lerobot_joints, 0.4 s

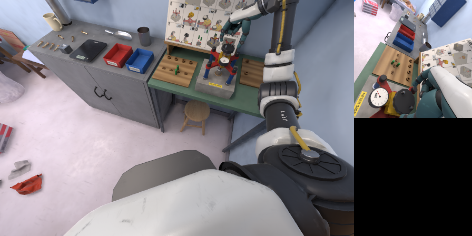R joints 53 44 90 68 -108 -25, 533 -414 1066, 0 0 -100, 77 63 0, 43, tips 15 7 125, 15 86 125, 6 43 74, -10 40 66, -22 39 60. Torso joints 304. Base. Camera 89 -25 1384, 44 -16 -89, -30 -95 2
{"j1.pos": 53.4, "j2.pos": 44.2, "j3.pos": 90.3, "j4.pos": 67.8, "j5.pos": -107.7, "j6.pos": -25.3, "grip.pos": 44, "thumb_x.pos": 15.1, "thumb_y.pos": 6.9, "thumb_z.pos": 124.6, "index_x.pos": 14.9, "index_y.pos": 85.6, "index_z.pos": 125.1, "middle_x.pos": 6.2, "middle_y.pos": 43.3, "middle_z.pos": 74.3, "ring_x.pos": -10.0, "ring_y.pos": 40.4, "ring_z.pos": 66.3, "little_x.pos": -21.7, "little_y.pos": 38.9, "little_z.pos": 59.6, "t1.pos": 304.2, "forward.pos": 0.0, "left.pos": 0.0, "turn_left.pos": 0.0}

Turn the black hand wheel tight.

{"j1.pos": 49.2, "j2.pos": 44.8, "j3.pos": 91.4, "j4.pos": 68.1, "j5.pos": -104.3, "j6.pos": -26.0, "grip.pos": 45, "thumb_x.pos": 15.1, "thumb_y.pos": 6.5, "thumb_z.pos": 124.6, "index_x.pos": 15.5, "index_y.pos": 85.9, "index_z.pos": 125.2, "middle_x.pos": 6.2, "middle_y.pos": 43.3, "middle_z.pos": 74.4, "ring_x.pos": -10.1, "ring_y.pos": 40.7, "ring_z.pos": 65.8, "little_x.pos": -21.4, "little_y.pos": 38.9, "little_z.pos": 59.6, "t1.pos": 304.2, "forward.pos": -0.2, "left.pos": 0.0, "turn_left.pos": 0.0}
